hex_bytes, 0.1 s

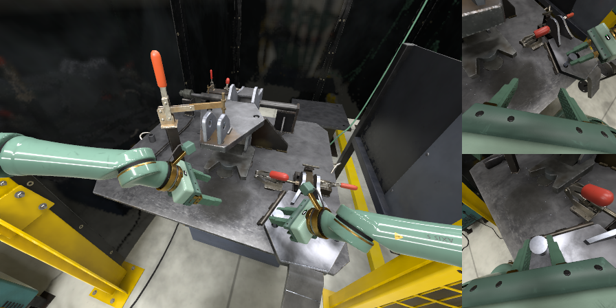R 140 487 275, -51 69 51, 70 -1 71, 31. L -58 407 311, 65 71 28, 40 -1 -92, 81. Base. Head 17 41. Camera 564, 0 66 75, 100 0 0

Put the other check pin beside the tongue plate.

7E8804811800800800FFF800800800800800800439800800800800800
